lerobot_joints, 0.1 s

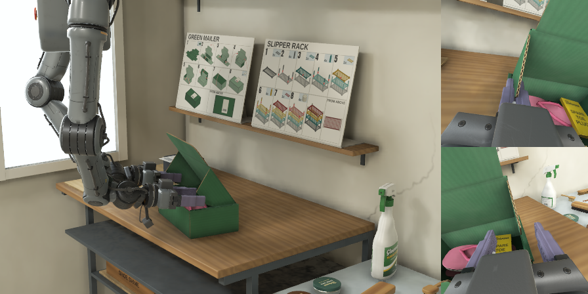R joints -8 11 -75 65 70 10 34, 319 -47 119, 98 14 -14, 14 -99 -2, 71. L joints -29 6 -34 75 53 29 25, 298 191 114, 97 19 -14, 20 -98 2, 6. Torso joints 681. Base. Camera -10 -1869 695, 21 95 -23, 98 -22 0
{"right_j1.pos": -7.6, "right_j2.pos": 11.3, "right_j3.pos": -75.4, "right_j4.pos": 65.3, "right_j5.pos": 69.6, "right_j6.pos": 10.1, "right_j7.pos": 34.2, "right_grip.pos": 76, "left_j1.pos": -28.6, "left_j2.pos": 5.7, "left_j3.pos": -34.4, "left_j4.pos": 75.0, "left_j5.pos": 53.2, "left_j6.pos": 28.5, "left_j7.pos": 25.4, "left_grip.pos": 6, "t1.pos": 681.0, "forward.pos": 0.0, "left.pos": 0.0, "turn_left.pos": 0.0}

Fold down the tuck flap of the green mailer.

{"right_j1.pos": -9.3, "right_j2.pos": 19.1, "right_j3.pos": -77.8, "right_j4.pos": 76.5, "right_j5.pos": 68.1, "right_j6.pos": 8.2, "right_j7.pos": 27.5, "right_grip.pos": 76, "left_j1.pos": -28.5, "left_j2.pos": 5.6, "left_j3.pos": -34.4, "left_j4.pos": 75.1, "left_j5.pos": 53.1, "left_j6.pos": 28.2, "left_j7.pos": 25.3, "left_grip.pos": 0, "t1.pos": 680.7, "forward.pos": 0.0, "left.pos": 0.1, "turn_left.pos": 0.0}
